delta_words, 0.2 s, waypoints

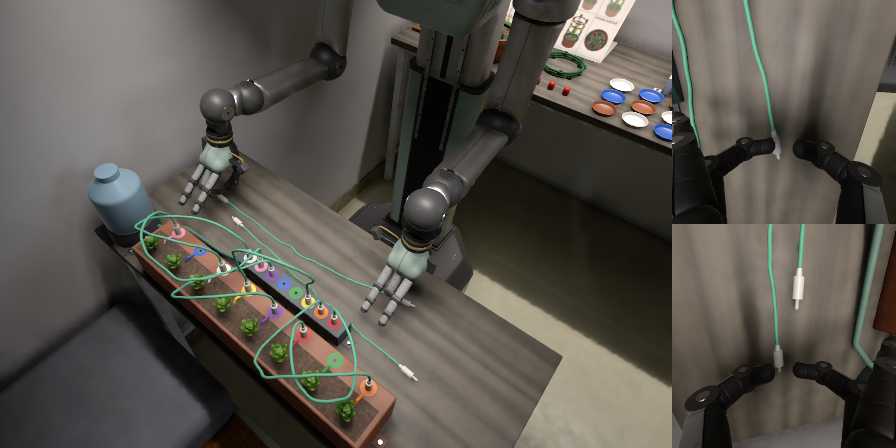R -285 814 792, -12 98 -15, -61 -19 -77, 17, tips 0 -18 129, 23 103 129, 0 17 130, -23 103 129. L 142 827 516, -8 99 -8, 66 11 75, 17, tips 0 18 129, 23 -102 130, 0 -17 131, -23 -103 129. Base. Camera 855, 0 76 64, 100 0 0

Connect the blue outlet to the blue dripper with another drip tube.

R right 0 tipaway 0 close 1t500500500i500500500m500500500r500499500 L left 13 down 1 near 14 tipnear 1 tipleft 1 open 1t500500500i500497497m500500500r500500500 B500500500
